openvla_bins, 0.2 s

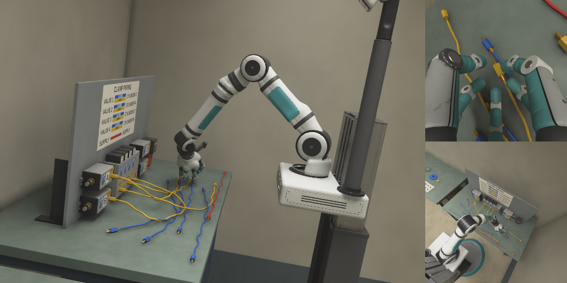R -97 140 1987, 6 58 81, -16 81 -56, 40, tips 0 -35 147, 24 -8 147, 14 20 147, -15 19 147, -23 -8 147. Base. Camera 565, 15 -97 -19

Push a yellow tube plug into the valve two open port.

129 125 120 93 138 120 63 128 128 128 128 128 128 128 128 128 128 128 128 128 128 128 128 128 128
